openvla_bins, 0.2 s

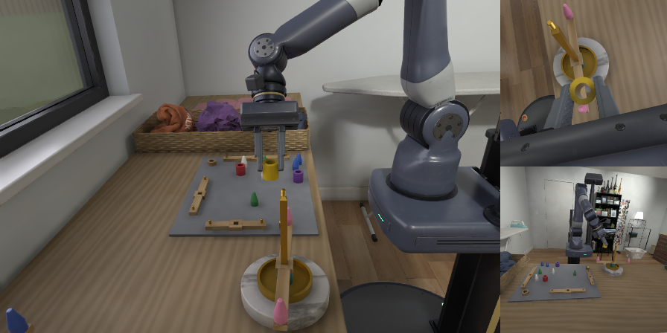R 39 -3 658, 1 99 -15, -100 2 7, 29. Camera 524, -5 -90 -44

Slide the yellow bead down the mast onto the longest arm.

141 119 96 128 128 128 46
